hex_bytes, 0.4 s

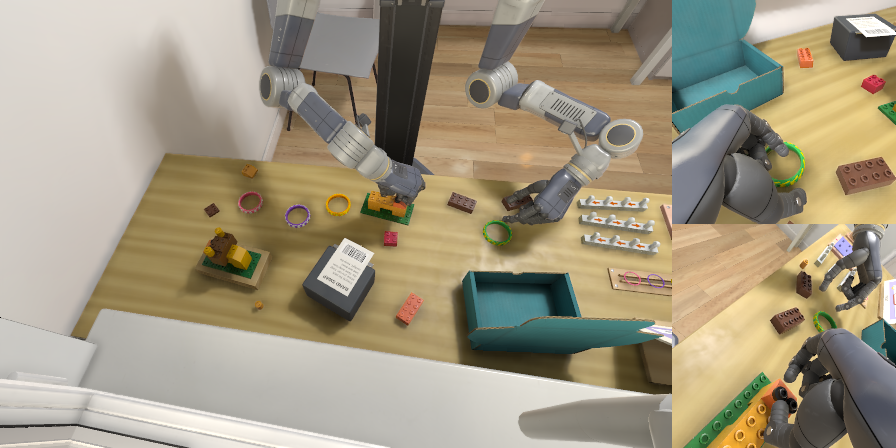R 108 696 471, 0 100 2, 100 0 0, 11, tips 18 28 106, 17 65 108, 6 44 67, -10 41 58, -22 41 53. L 359 701 425, -53 82 22, 39 1 92, 23, tips 16 -20 124, 15 -74 126, 6 -43 74, -10 -40 66, -21 -39 59. Base. Camera 1521, -6 87 50, 100 7 0

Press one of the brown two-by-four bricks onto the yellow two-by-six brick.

82274C738800800800E048008008008008008008007EE83A8027FD8488067F383C7D586B7B87307CA9297C48008FE8007FF6FC7F4800800800800800800800800800800800800
